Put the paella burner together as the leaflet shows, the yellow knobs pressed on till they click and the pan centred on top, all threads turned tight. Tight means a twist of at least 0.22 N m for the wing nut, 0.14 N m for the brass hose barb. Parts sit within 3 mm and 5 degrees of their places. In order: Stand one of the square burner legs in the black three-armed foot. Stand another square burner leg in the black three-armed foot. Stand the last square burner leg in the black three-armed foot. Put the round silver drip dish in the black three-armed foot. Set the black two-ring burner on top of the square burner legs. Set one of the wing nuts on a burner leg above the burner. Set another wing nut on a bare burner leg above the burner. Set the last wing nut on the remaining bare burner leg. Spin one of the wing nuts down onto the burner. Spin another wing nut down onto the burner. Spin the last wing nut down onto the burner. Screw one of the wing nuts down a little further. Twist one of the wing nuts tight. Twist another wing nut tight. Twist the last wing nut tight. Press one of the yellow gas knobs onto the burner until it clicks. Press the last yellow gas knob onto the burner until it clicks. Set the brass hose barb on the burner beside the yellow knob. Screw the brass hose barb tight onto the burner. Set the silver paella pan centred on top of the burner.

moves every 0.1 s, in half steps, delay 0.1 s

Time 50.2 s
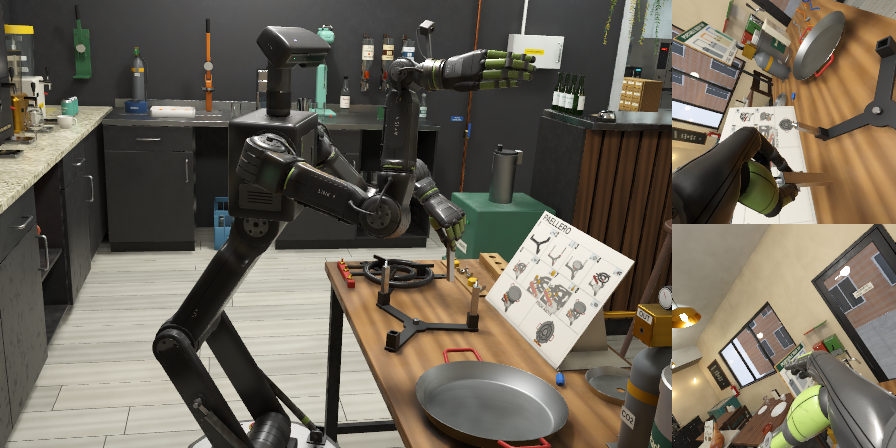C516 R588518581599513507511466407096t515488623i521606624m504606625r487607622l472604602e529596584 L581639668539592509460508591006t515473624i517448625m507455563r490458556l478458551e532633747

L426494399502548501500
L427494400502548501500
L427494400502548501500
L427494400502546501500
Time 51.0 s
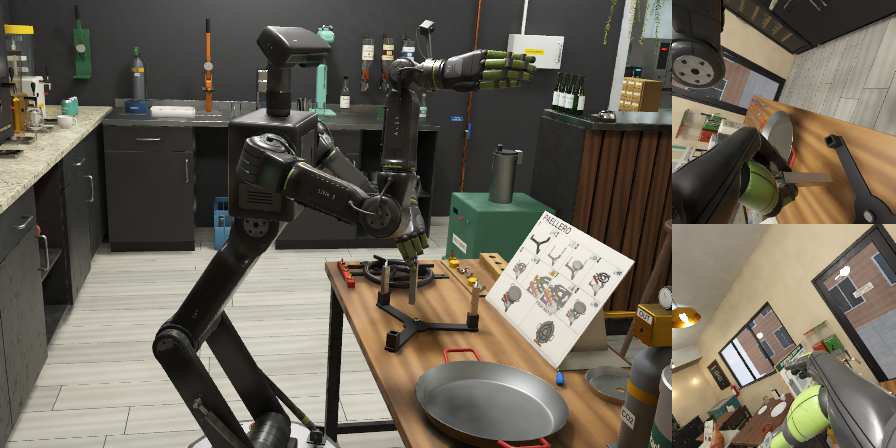C516 R588519581599513507511466407096t515488623i521606624m504606625r487607622l472604602e529596584 L550638623535593486529503596006t515473624i517448625m507455563r490458556l478458551e538629718

L459524446500528503500e522462471
L477534472499516502500e519472493
L489538491e512486505
L497524500e505494507
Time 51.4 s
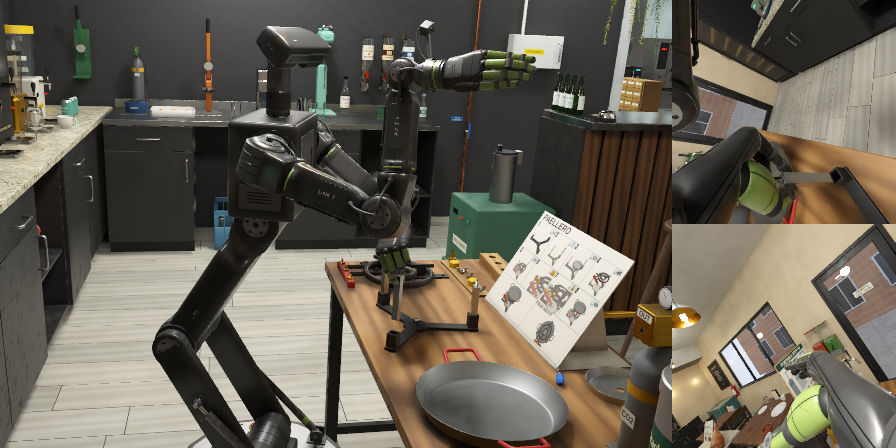C516 R588519581599513507511466407096t515488623i521606624m504606625r487607622l472604602e529596584 L541643610531593480549502587006t515473624i517448625m507455563r490458556l478458551e542622710

L499506502500500500500
Lt505472490i506527486r500499500
hold
hold
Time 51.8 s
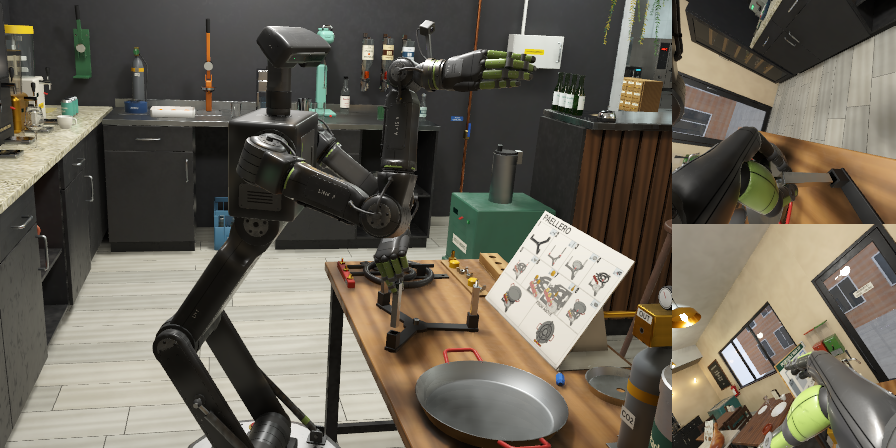C516 R588519581599513507511466407096t515488623i521606624m504606625r487607622l472604602e529596584 L541646609530593480549502587006t515473624i517448625m507455563r490457556l478458551e543621711

hold
L500498506
hold
L499496504
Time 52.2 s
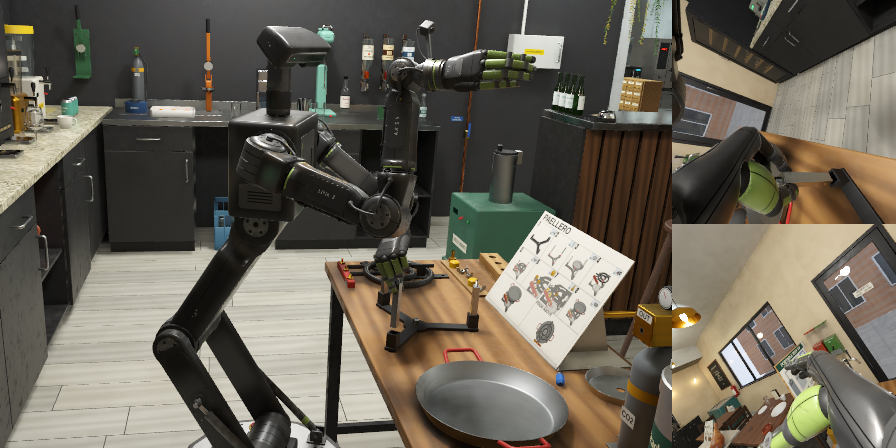C516 R588519581599513507511466407096t515488623i521606624m504606625r487607622l472604602e529596584 L541646610530593480549502587006t515473624i517448625m507455563r490457556l478458551e543621711

hold
hold
hold
L498504499501496498500
L497510495503492497500e504492493
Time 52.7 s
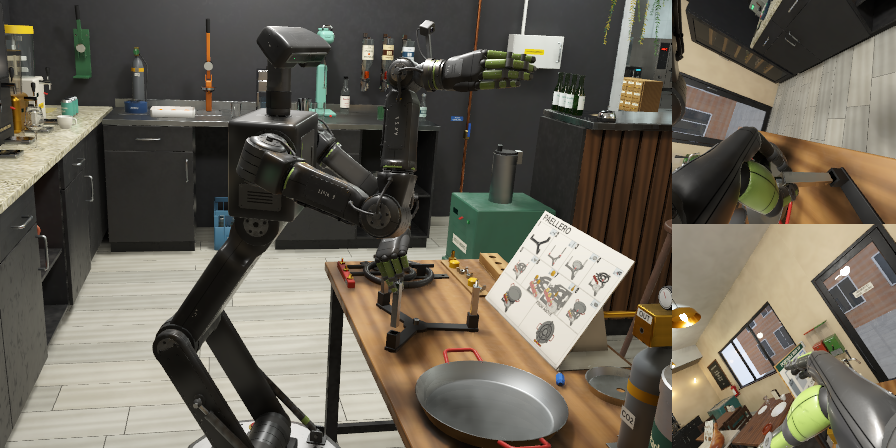C516 R588519581599513507511466407096t515488623i521606624m504606625r487607622l472604602e529596584 L541646610530593480549502587006t515473624i517448625m507455563r490457556l478458551e543621711

L494512492504490498500e506488490
L495510493504490498500e506488490
L495510496e505488494
L500506500e507488501
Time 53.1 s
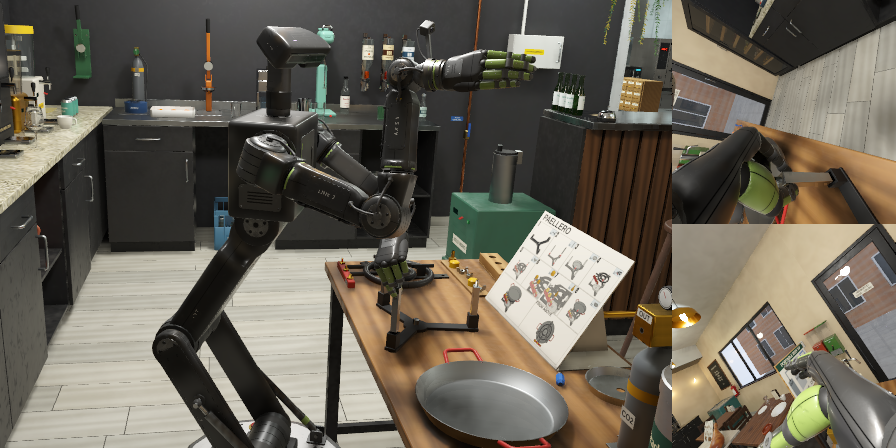C516 R588519581599513507511466407096t515488623i521606624m504606625r487607622l472604602e529596584 L540649608533593485544499590006t515473624i517448625m507455563r490457556l478458551e544619709

L502502501e509486502
L499500502e508486499
L497498503e507490501
hold
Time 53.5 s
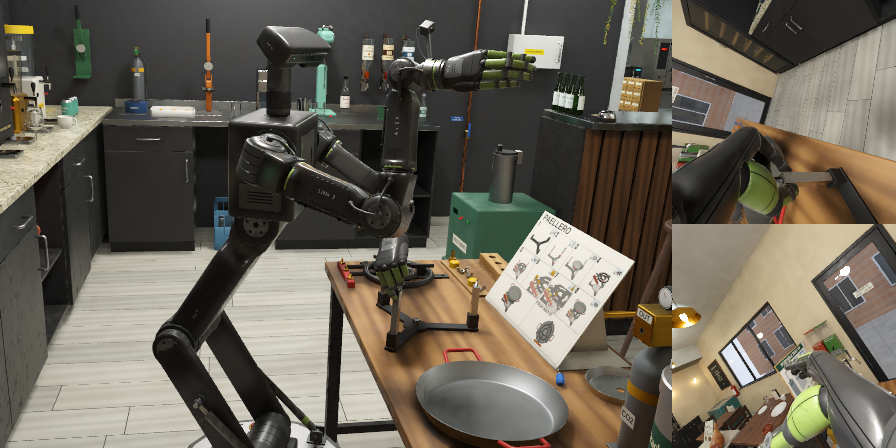C516 R588519581599513507511466407096t515488623i521606624m504606625r487607622l472604602e529596584 L541650608533593485543499590006t515473624i517448625m507455563r490457556l478458551e546616709

L496498505
L496498505
L496498502
L496500499e506488500
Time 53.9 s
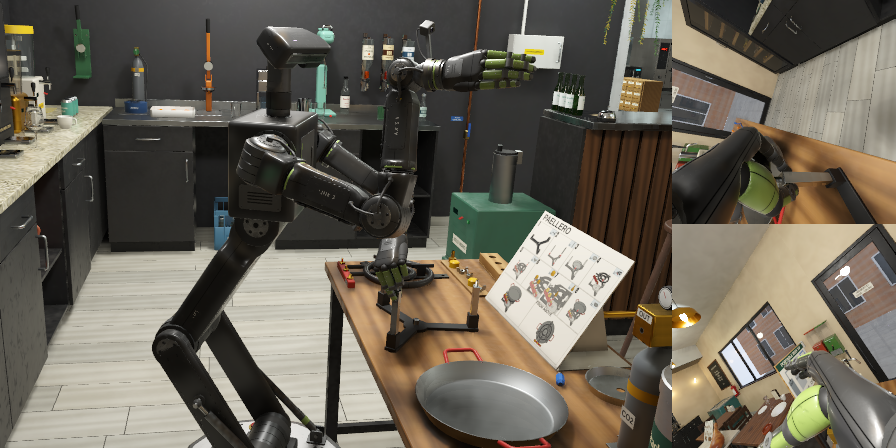C516 R588519581599513507511466407096t515488623i521606624m504606625r487607622l472604602e529596584 L541650608533593485543499590006t515473624i517448625m507455563r490457556l478458551e546616710

L497502500e508482499
L500504503500498500500e509486502
L500504503e504494501
hold
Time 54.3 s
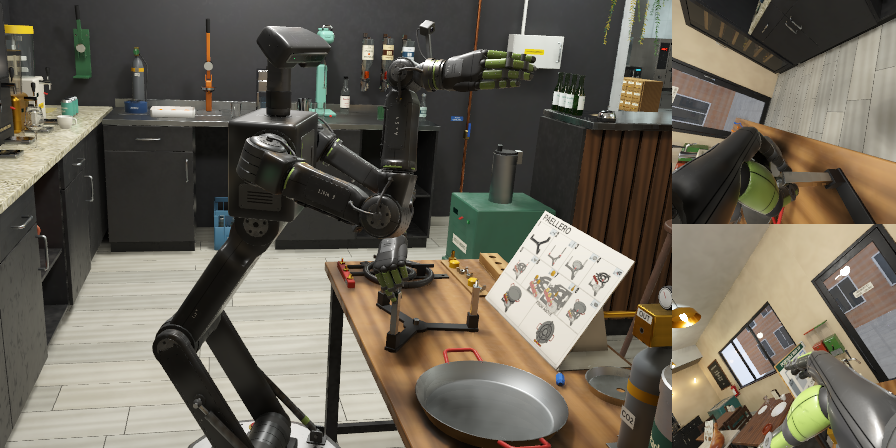C516 R588519581599513507511466407096t515488623i521606624m504606625r487607622l472604602e529596584 L540651608533593485543499590006t515473624i517448625m507455563r490457556l478458551e547614710

hold
hold
L497510503
L497522503
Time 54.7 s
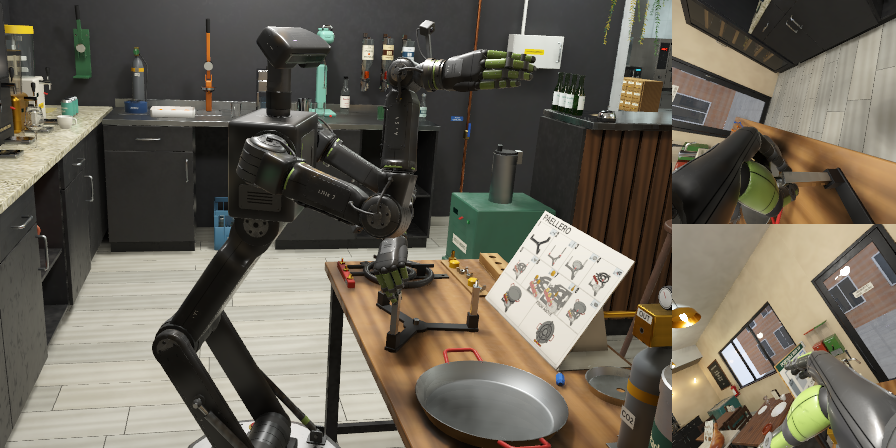C516 R588518581599513507511466407096t515488623i521606624m504606625r487607622l472604602e529596584 L540653608533593486542499591006t515473624i517448625m507455563r490457556l478458551e547614710

L497526503
L499522502
L499518502
L497514503
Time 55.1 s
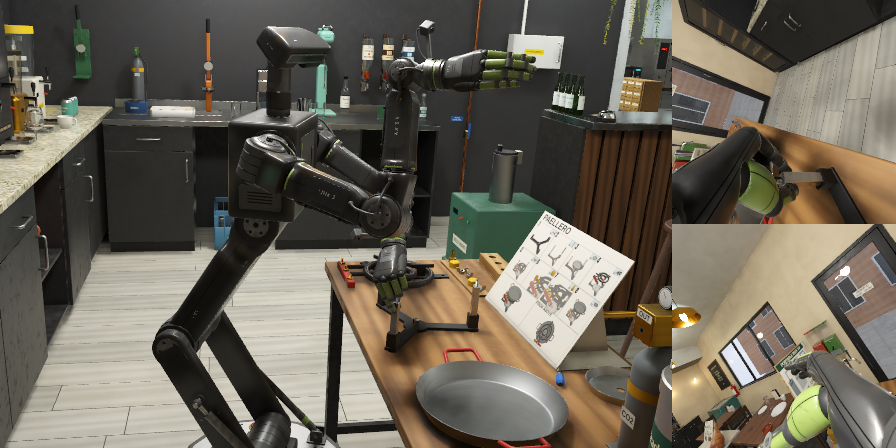C516 R588519581599513507511466407096t515488623i521606624m504606625r487607622l472604602e529596584 L541658608533593486542499591006t515473624i517448625m507455563r490457556l478458551e546616710

L497506503
hold
L500504503
hold
Lt502479493i504521490
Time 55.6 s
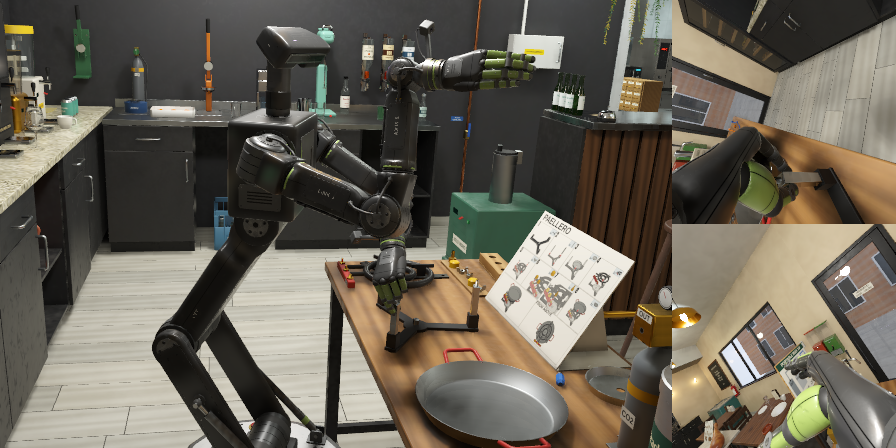C516 R587518581599513507511466407096t515488623i521606624m504606625r487607622l472604602e529596584 L540659608533593485542499591006t515473624i517448625m507455563r490457556l478458551e545617710

Lt500493498i501507497
Lt500501500i500499500
Lt501503500i500497500
Lt501505500i500495500
Lt501509500i499482499m500501505r500502503l501502502
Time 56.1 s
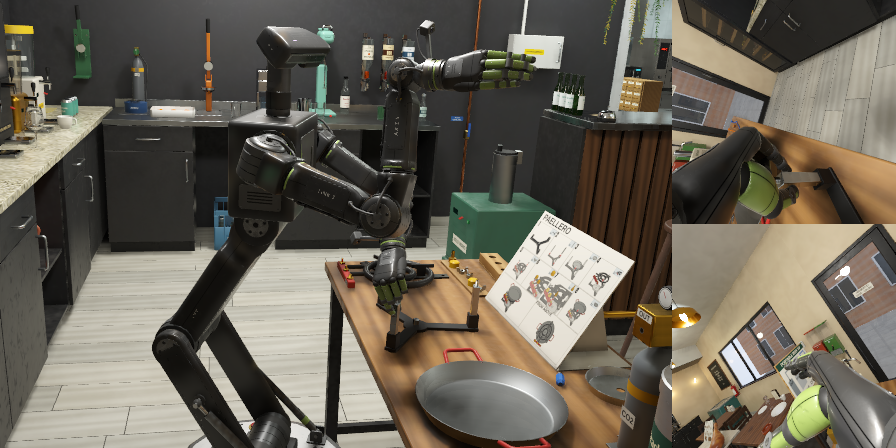C516 R588519581599513507511466407096t515488623i521606624m504606625r487607622l472604602e529596584 L540659608533593485542499591010t515475624i516445625m507455563r490457556l478458551e545617710

Lt500506500i498484499m500501504r500503504l501503503
Lt500499500i499490500m500501508r500502507l500502505
L497494503t500494500
L495478503i500501501m500499506r500501503l500500503
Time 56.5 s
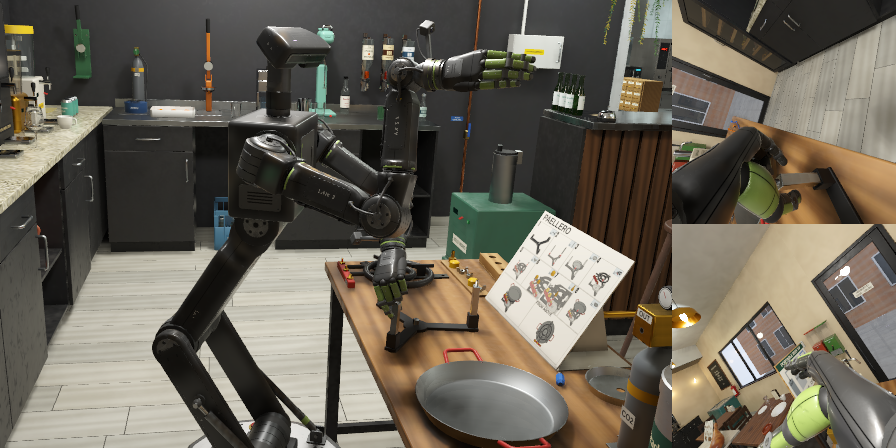C516 R588519581599513507511466407096t515488623i521606624m504606625r487607622l472604602e529596584 L540659608533593486542499591022t515480624i515430625m507457569r490460562l478461555e545617711

L492456506i500501500m500500503r500500502
L489436506r500500502l501500502
L486428507m500500501
L486436507r500500502l501500502
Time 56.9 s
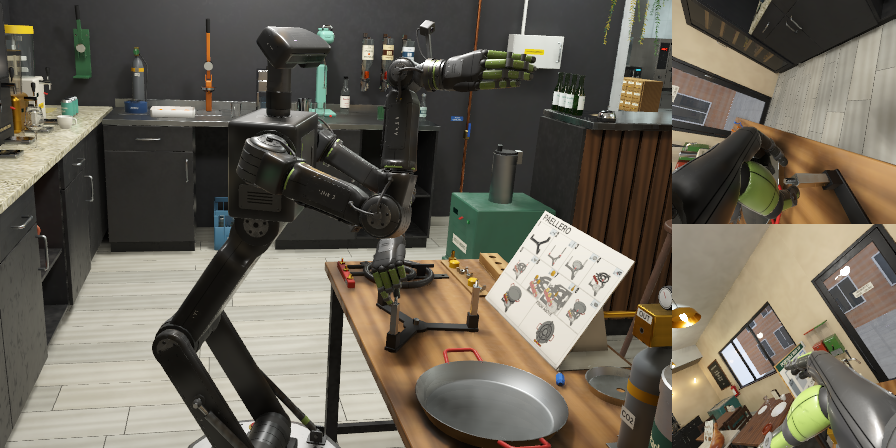C516 R588519581599513507511466407096t515488623i521606624m504606625r487607622l472604602e529596584 L539650609533593485542499591017t516476624i515431625m507457573r490460565l479461558e547614710

L489448506r500500501l500500501
L493470505
hold
hold
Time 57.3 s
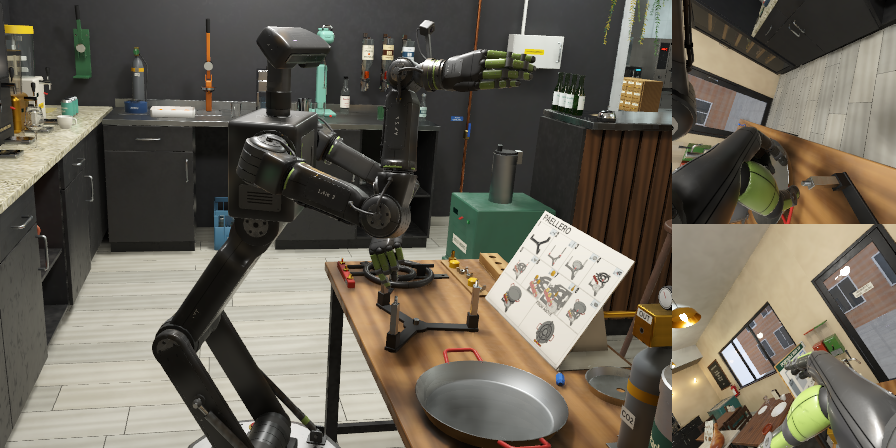C516 R588518581599513507511466407096t515488623i521606624m504606625r487607622l472604602e529596584 L537641609533593485542499591017t516476624i515430625m507456574r490460566l479461559e549609710

L499498502
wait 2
B501498504
B506493517
L499498502 B512485534
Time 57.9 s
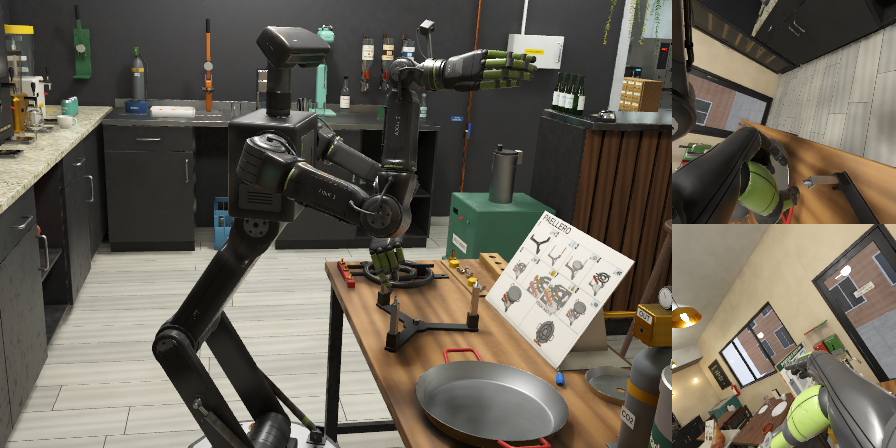C516 R588518582599512508512466407096t515488623i521606624m504606625r487607622l472604602e529596584 L538641610533593486541499591017t516476624i515430625m507456574r490460566l479461559e549609709

B518478550
B522474560
B524472565
B523472565
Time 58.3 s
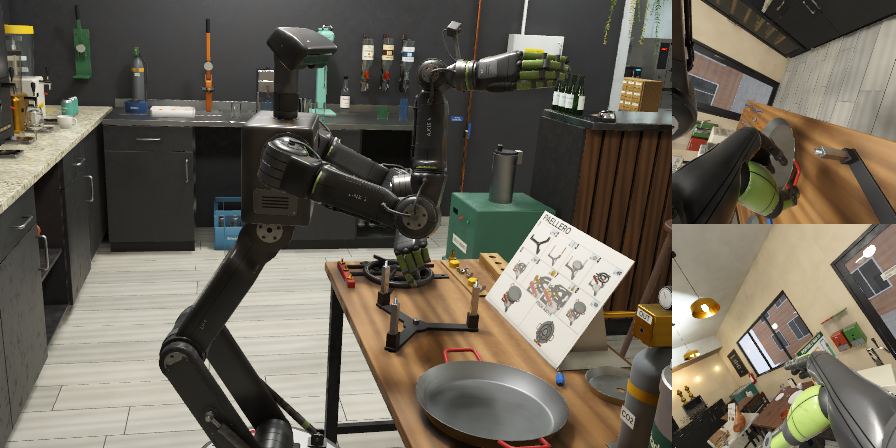C516 R612519593596513525528466410096t515488623i521606624m504606625r487607622l472604602e553596586 L557641612535593492525499597017t516476624i515430625m507456574r490460566l479461559e549609713

B521474559
B517479548
B511486532
B505494515
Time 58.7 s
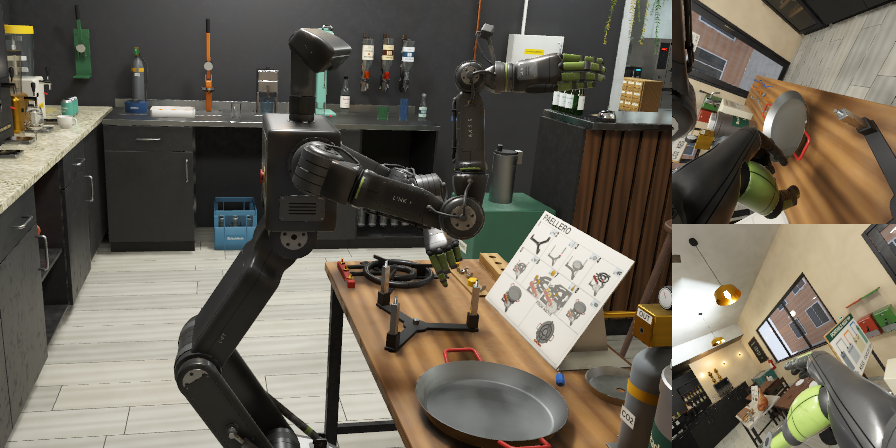C516 R627519606592513538540466415096t515488623i521606624m504606625r487607622l472604602e569595590 L571641616536593497511499599017t516476624i515430625m507456574r490460566l479461559e549609715

hold
hold
hold
hold
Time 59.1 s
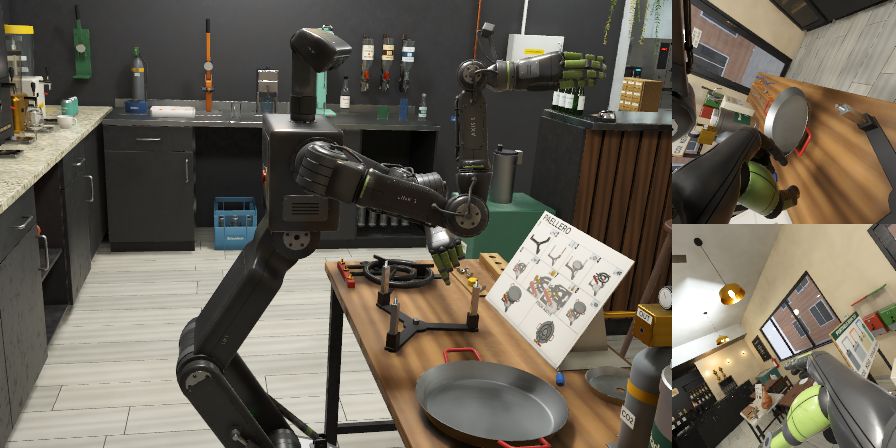C516 R627518608591512539541466416096t515488623i521606624m504606625r487607622l472604602e572595591 L571641618536593497510499600017t516476624i515430625m507456574r490460566l479461559e549609716

hold
hold
hold
hold
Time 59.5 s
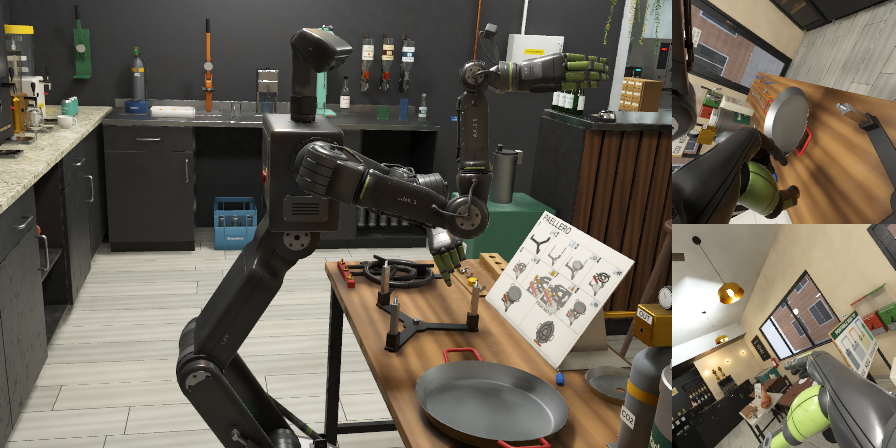C516 R628519607591513539541466415096t515488623i521606624m504606625r487607622l472604602e572596591 L572641617536593497510499600017t516476624i515430625m507456574r490460566l479461559e549609715

hold
hold
Rr500499500
Ri501500500m501500500r500482501l500495503
Ri502500500r501452490l503467506
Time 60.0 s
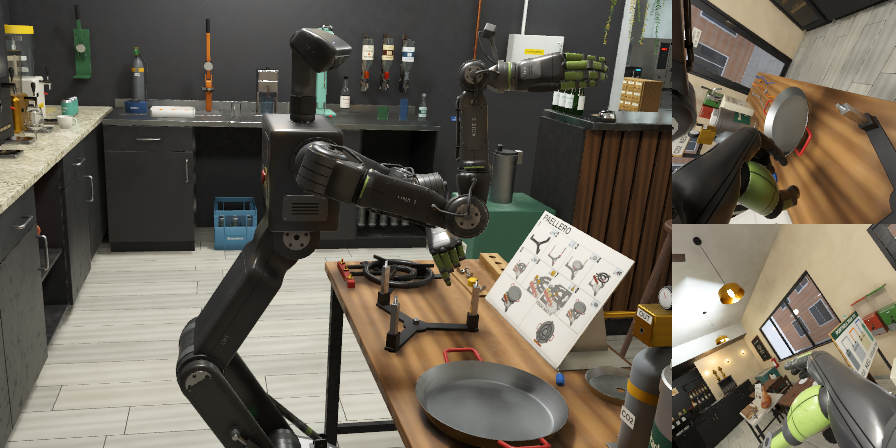C516 R628519607591513539541466415096t515488623i521606624m504606625r487605622l472604602e572596591 L571641617536593497510499600017t516476624i515430625m507456574r490460566l479461559e549609715

Ri502500500m502500500r502438461l507440489
Rr502457450l507444460
Rl502472455
Rr501498481
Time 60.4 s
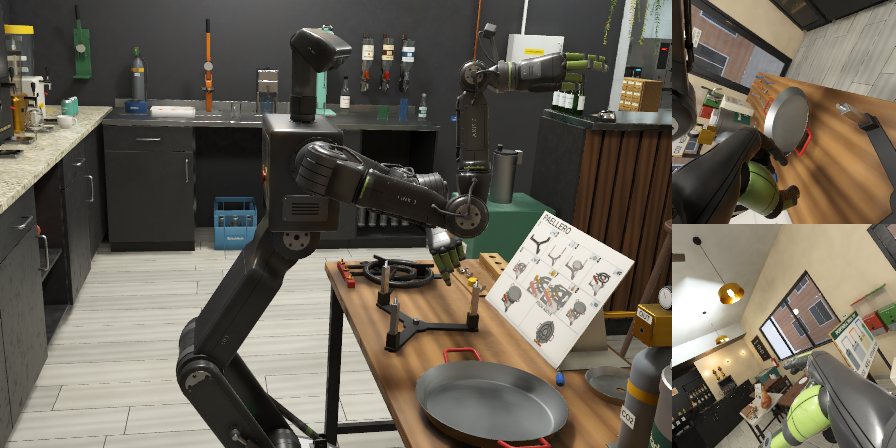C516 R628519607591513539541466415096t515488623i523606624m506606625r489541586l478543590e572596591 L571641617536593497510499600017t516476624i515430625m507456574r490460566l479461559e549609715

Rl501500492
R497500500t500504501i500494501m500495500r500500495l501500496 L497498503
R500520497496498505500t500512501i500485501m500488500 L496494523498498499500
R501546493492498509500t500512501i501486501m500488500 L494488550498496499500
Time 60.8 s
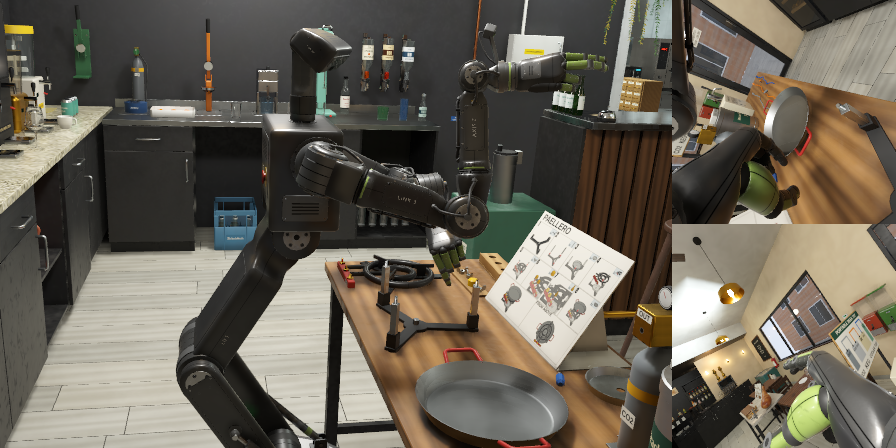C516 R628519607591513539541466416096t515490624i523601625m506603625r490540567l479539561e571597590 L571641618536593497510499600017t516476624i515430625m507456574r490460566l479461559e549609717

R503576487487496515500t500513500i501489500m500488500 L490482582497494497500
R509600481482494521500t500512500i500489500m500488500 L489476604495492496500
R510614477479494524500t500513500i500489500m500488500e461566448 L489474620497490495500
R508620475478494523500t500513500i500489500m500488500e452566443 L487474626498490496500
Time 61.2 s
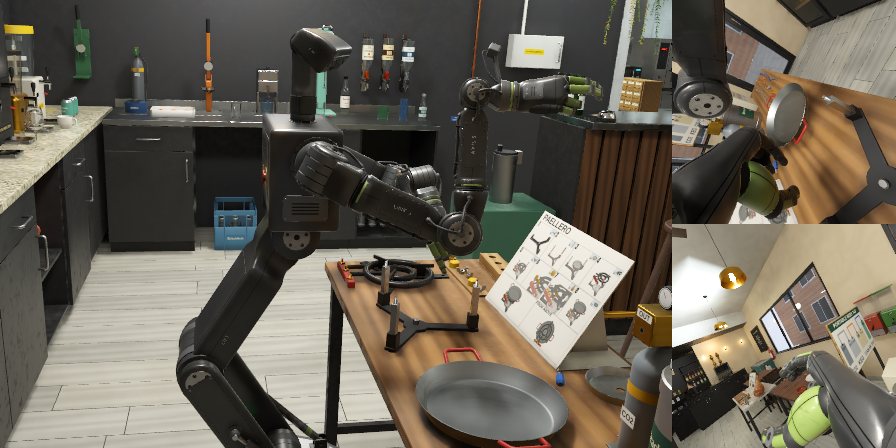C516 R630535604588526540548463420067t515505624i524586626m506589625r490540566l479539560e568606585 L570638633538592497505502600017t516476624i515430625m507456574r490460566l479461559e546610731

R509624474478492523500t500511500i500488500m500488500 L486472630500490497500
R510624477476492524500t500510500i500487500m500488500 L486472630498492499500
R510624477476492524500t500509500i500494500m500488500 L487472631497492497500
R511624478475494523500t500509500i500495500m500495500 L488472630498490499500
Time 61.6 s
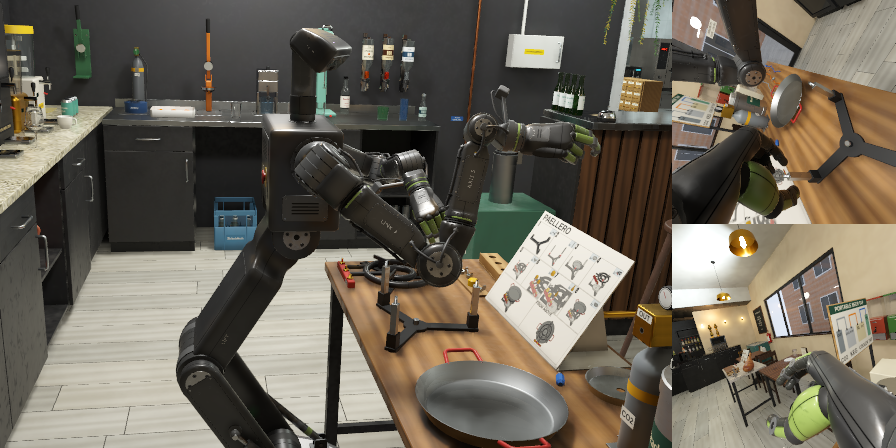C516 R632562599579547538558460429037t515520624i524571626m506573625r490540566l479539560e556620574 L568632660541591498499503600017t516476624i515430625m507456574r490460566l479461559e534607756

R512624476476494522500t500503500m500496500e440538456 L487472629500490500500
R511626475476494522500i500498500m500499500 L487472629500490500500
R511626475475494520500t500503499i500497499m500496499r500500499l500500499 L487472629498490499500
R510626477473492519500t500502500i500499500m500499500r500501500 L488472627498490499500
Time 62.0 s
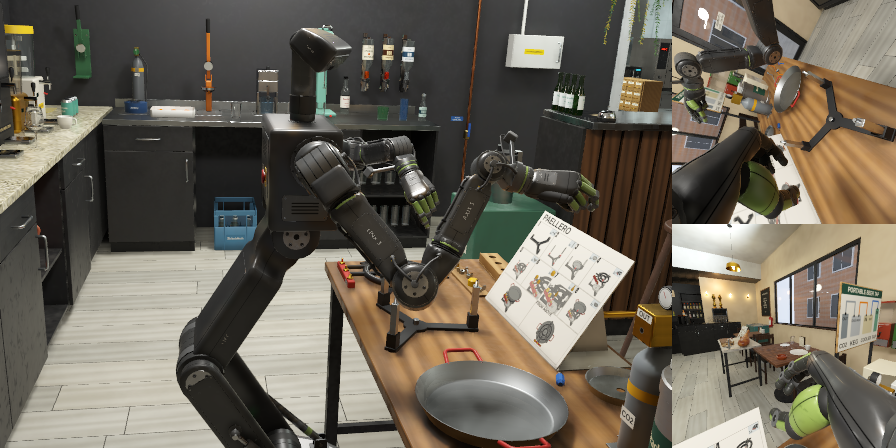C516 R635594592567568530569458441025t515526624i524566626m506566625r490540566l479539560e541630564 L565626691542591499491505599017t516476624i515430625m507456574r490460566l479461559e506596781

R510626477473492519500r500500501 L490472628500490500500
R512626476473494519500i500501500r500500501e463512479 L488474627499490502500
R512628476472494518500e469508481 L488474627499492502500
R511626475470494516500 L488472627499492502500
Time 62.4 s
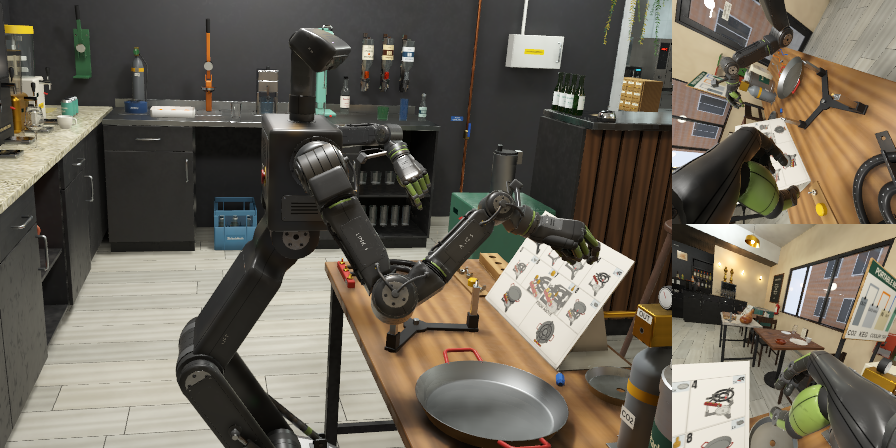C516 R637618588556580520577458452022t515528624i524565626m506565625r490540566l479539559e534633560 L563621715542591501484506599017t516476624i515430625m507456574r490460566l479461559e487587788

R512626476471494515500 L488472627499490502500
R512628476471494515500 L488472627498490499500
R511624478473494513500 L488474627498490499500
R510616479473494513500 L487472626499490502500
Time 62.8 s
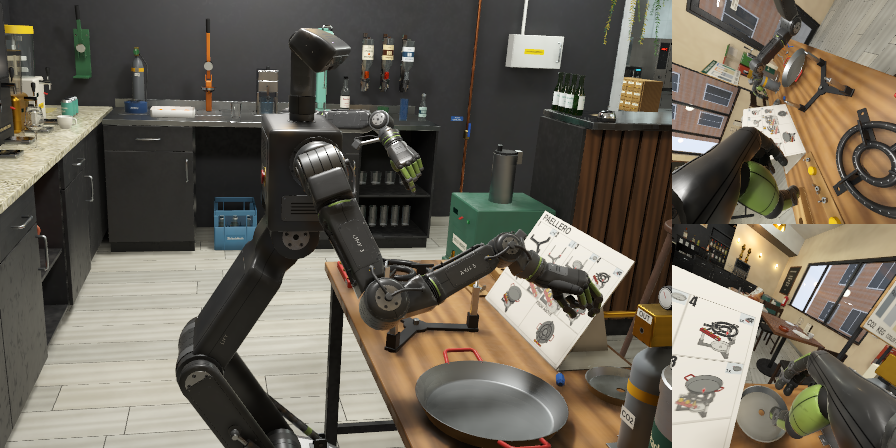C516 R640650581544590502585459467022t515528625i524565625m506565625r490540566l479539559e529636560 L560614746542590503476508597017t516476624i515430625m507456574r490460566l479461559e464574788

R506590484478494510500 L487474619499492502500
R503564487483496507500e505502507 L489474614498492499500
R501534493492498503500 L490480589498494499500
L492484562500494500500
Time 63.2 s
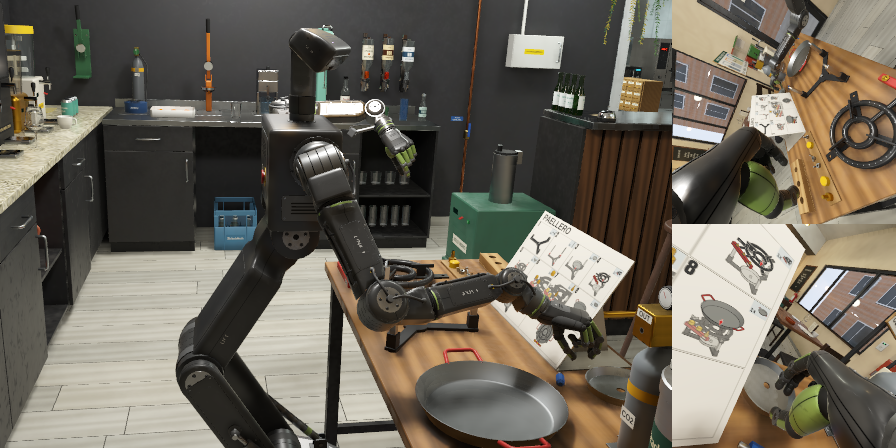C516 R642667578538592491589461475022t515528625i524565625m506565625r490540566l479539559e529637562 L559610769542591504471510595017t516476624i515430625m507456574r490460566l479461559e460572788

L495490533
hold
hold
hold
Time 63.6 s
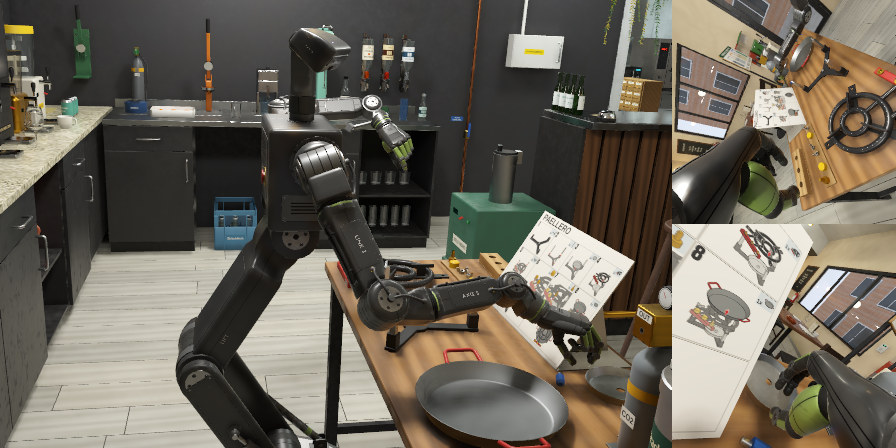C516 R642669578538592490589461476022t515528625i524565625m506565625r490540566l479539559e529637562 L557608778542591505468510594017t516476624i515430625m507456574r490460566l479461559e460571787

hold
hold
R497496497 L500500494
hold
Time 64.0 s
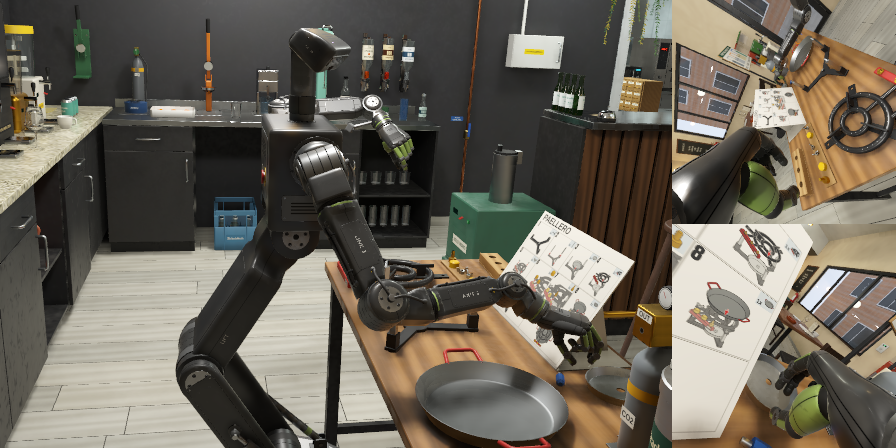C516 R642669578538592490589461476022t515528625i524565625m506565625r490540566l479539559e529637562 L558608778542591505468510594017t516476624i515430625m507456574r490460566l479461559e460572787

L498498496
hold
hold
R507512498
R515526497 L497498497
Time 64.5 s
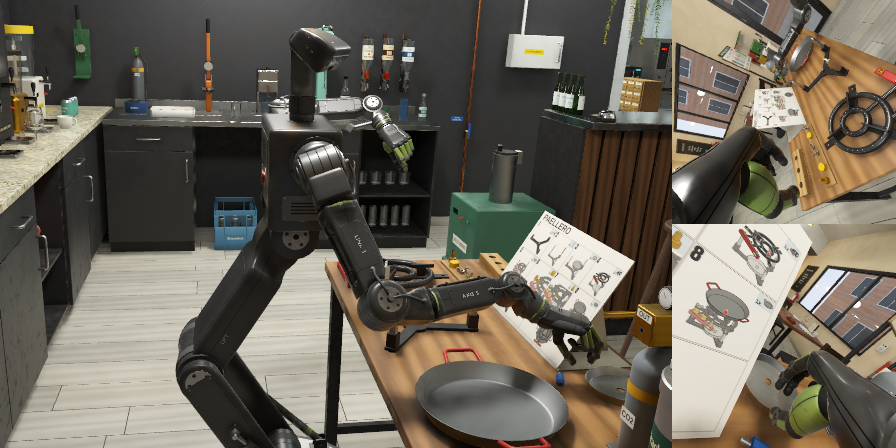C516 R642669578538592490589461476022t515528625i524565625m506565625r490540566l479539559e529637562 L558608777542591505468510594017t516476624i515430625m507456574r490460566l479461559e460572787

R517538499
R511542496
R505538497
R503528497
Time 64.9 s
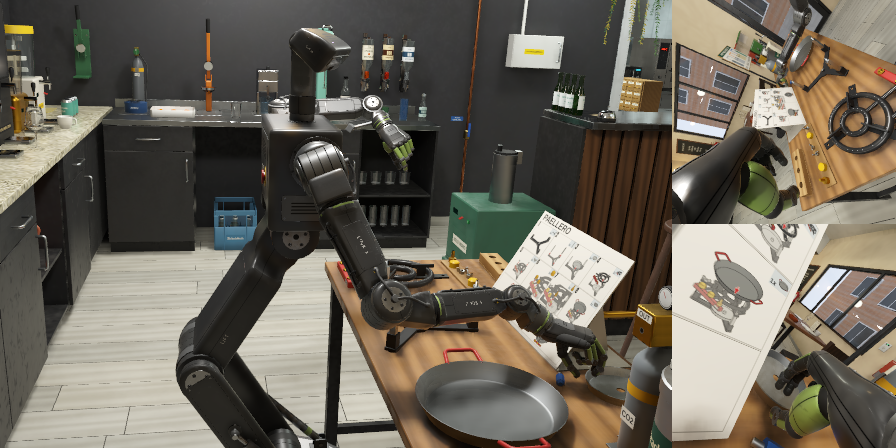C516 R645678578537592490589461476022t515528625i524565625m506565625r490540566l479539559e531638566 L558608777542591505468510594017t516476624i515430625m507456574r490460566l479461559e460571787

R501512498
hold
hold
R500502497t500504500i500495500m500495500
hold
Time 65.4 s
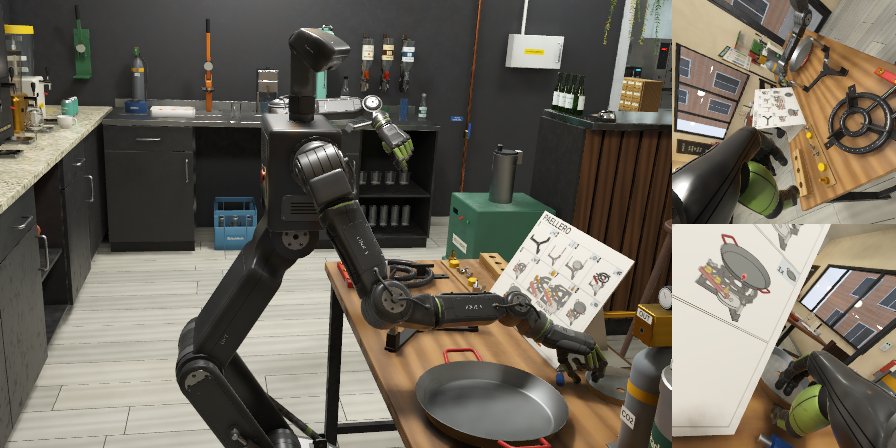C516 R646679578538592490589461476021t515529624i524565625m506565625r490540566l479539559e532639567 L558608777542591505468510594017t516476624i515430625m507456574r490460566l479461559e460572787

Rt500504500i500495500m500495500
Rt500504500i500495500m500495500
Ri500495500m500495500
Rt500503500i500495500m500494500
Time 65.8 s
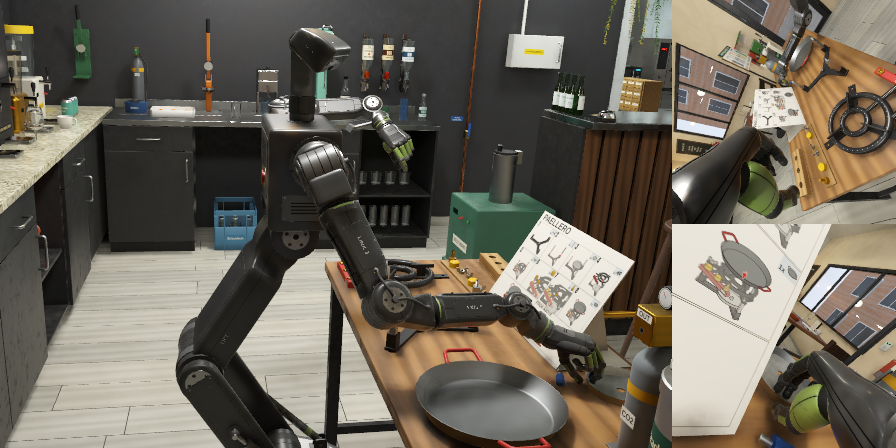C516 R646680577538592490589461476010t515534624i524559625m506559626r490540566l479539559e532639568 L558608777542591505468510594017t516476624i515430625m507456574r490460566l479461559e460572787

Rt500504500i500499500m500494500
Rt500504500m500499499
Rt500504500m500501499
Rt500505498i499496499m500495498r500500499
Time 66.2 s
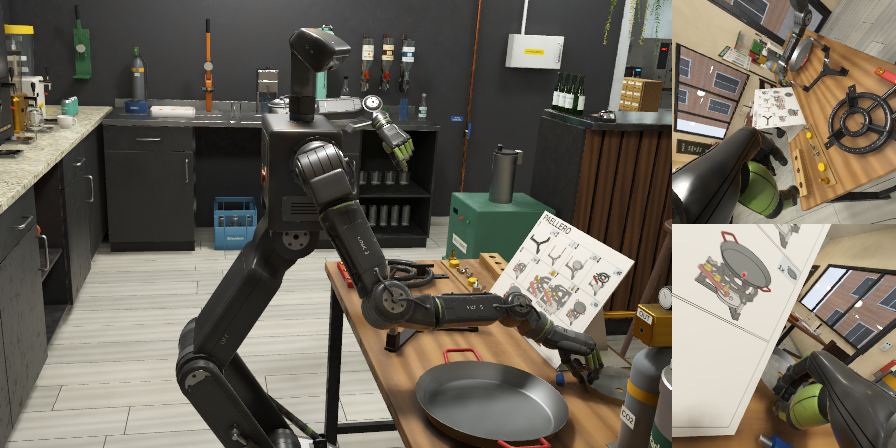C516 R646680577538592490589461476002t515539625i524557626m506555625r490540566l479539559e532639567 L558608777542591505468510594017t516476624i515430625m507456574r490460566l479461559e460571787

Rt501514494i498490497m499489496r500500497l500501498
Rt502518492i498489496m499487494l501500497
Rt502521491i498489496m499488494r500500497l501501497
R498496499t503523490m499488494r500500497l501501498
R498484499500500497500i497490496r500500497l501500498
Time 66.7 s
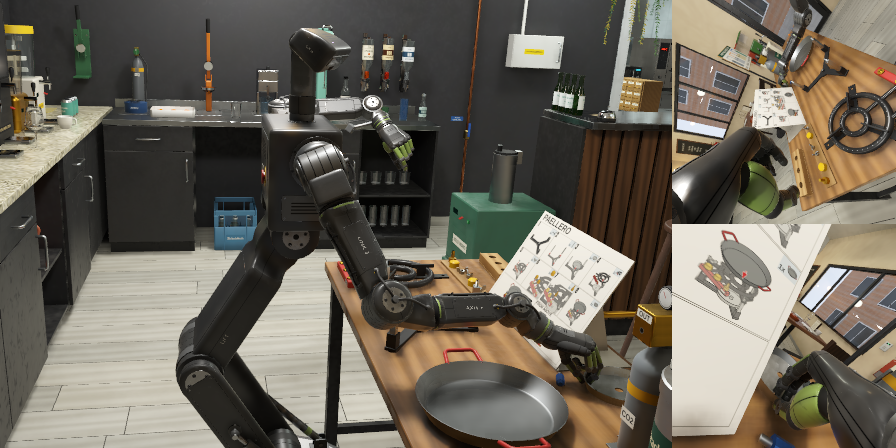C516 R646680577538592490589461476000t515539624i524553625m506552625r490540563l479540556e532639567 L558608777542591505468510594017t516476624i515430625m507456574r490460566l479461559e460571787

R497468497498500493500t503524489m500488493r500500497l500500498
R494450498494500482500t504525488i497490495m502487493r500500497l500500498
R492440501494500471500t504526487i498488494m501486492l500500498
R493436502492500464500t504528486i497485493m501485491r500501497l500501498
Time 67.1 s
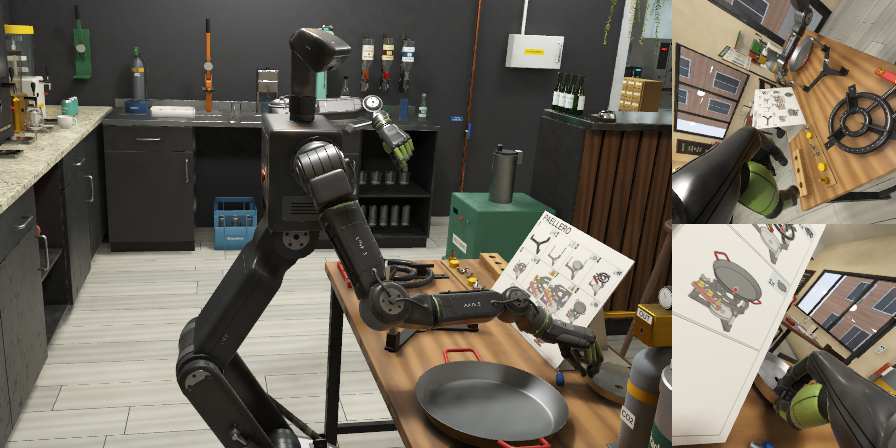C516 R646674577543589488586455477000t515540623i523554625m504552625r490540560l479540554e530639566 L558608777542591505468510594017t516476624i515430625m507456574r490460566l479461559e460571787

R493438502490500462500t504528486i497482492m501484490l500501498e467524514
R494446500492500467500t502527487e473520516
R494456500494500474500r500501499l500501499
R497474497495500485500t502528486i493485493m496481489
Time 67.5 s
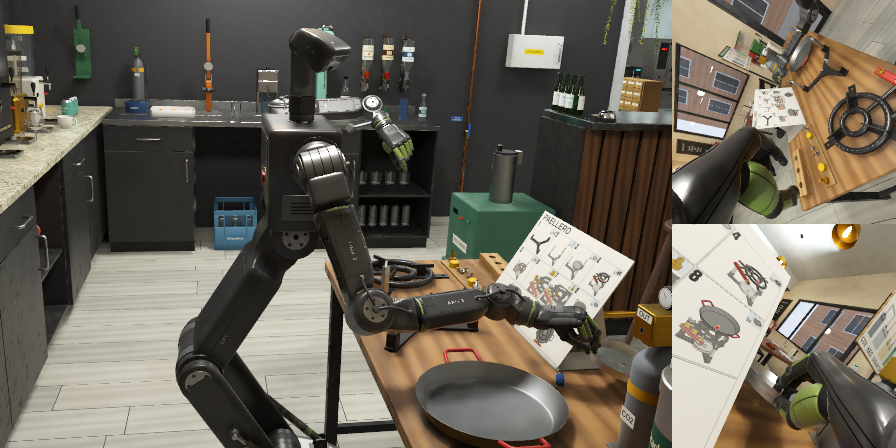C516 R645661577564575483572433480000t516541623i527553625m508553626r490541557l478541551e523644568 L558608777542591505468510594017t516476624i515430625m507456574r490460566l479461559e460572787

R498490499498500493500i493488494m496480487r499502499
hold
Rt506527486i496486493
B499500499
